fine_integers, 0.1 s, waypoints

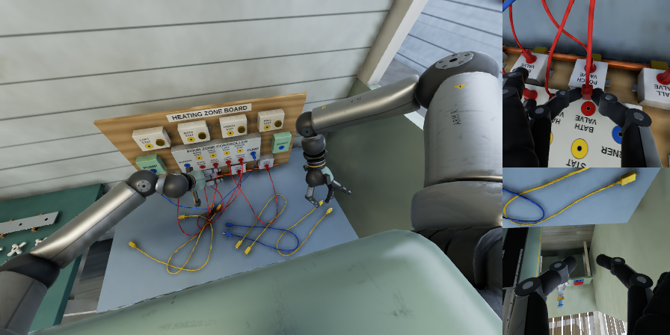R 329 -347 187, -57 -14 -81, 13 -99 8, 25, tips 0 -22 145, 23 102 129, 0 21 146, -23 101 130. L 566 88 156, 58 -23 -78, 14 97 -18, 8, tips 0 15 144, 23 -79 145, 0 -11 146, -23 -77 146. Base. Camera 127 -19 775, 58 -15 -80, -24 -97 0
32864,-34677,18675,28829,1495,-9189,2520,0,-2188,14456,2303,10226,12879,0,2102,14640,-2303,10125,13047,56597,8818,15579,1047,24907,-2841,783,0,1465,14432,2303,-7865,14474,0,-1087,14587,-2303,-7654,14575,0,0,0

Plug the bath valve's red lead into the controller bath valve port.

32894,-34673,18666,28863,1251,-9217,2535,0,-2225,14403,2303,10196,12927,0,2091,14633,-2303,10217,12985,58174,8938,16579,1051,24914,-2838,0,0,-194,13731,2303,-7843,14481,0,1656,13081,-2303,-7624,14578,-10,3,1
